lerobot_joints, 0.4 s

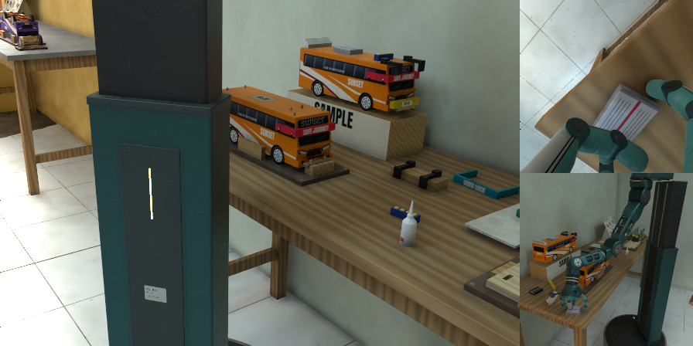R joints -28 31 59 29 -61 131, 519 284 18, 0 0 -100, -35 -94 0, 79, tips 0 29 107, 50 29 153, -50 29 153. Torso joints 725. Base. Camera -1019 -415 481, 91 23 -36, 25 -97 3
{"j1.pos": -27.8, "j2.pos": 31.0, "j3.pos": 58.8, "j4.pos": 29.1, "j5.pos": -61.0, "j6.pos": 130.8, "grip.pos": 54, "thumb_x.pos": 0.0, "thumb_y.pos": 29.3, "thumb_z.pos": 106.6, "index_x.pos": 49.6, "index_y.pos": 28.7, "index_z.pos": 152.9, "middle_x.pos": -49.7, "middle_y.pos": 28.7, "middle_z.pos": 152.7, "t1.pos": 724.9, "forward.pos": 0.0, "left.pos": 0.0, "turn_left.pos": 0.0}

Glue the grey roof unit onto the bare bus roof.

{"j1.pos": -27.8, "j2.pos": 31.0, "j3.pos": 58.9, "j4.pos": 29.1, "j5.pos": -61.0, "j6.pos": 130.8, "grip.pos": 36, "thumb_x.pos": 0.0, "thumb_y.pos": 29.2, "thumb_z.pos": 106.1, "index_x.pos": 38.9, "index_y.pos": 22.7, "index_z.pos": 153.0, "middle_x.pos": -38.7, "middle_y.pos": 22.6, "middle_z.pos": 152.8, "t1.pos": 724.9, "forward.pos": 0.0, "left.pos": 0.0, "turn_left.pos": 0.0}
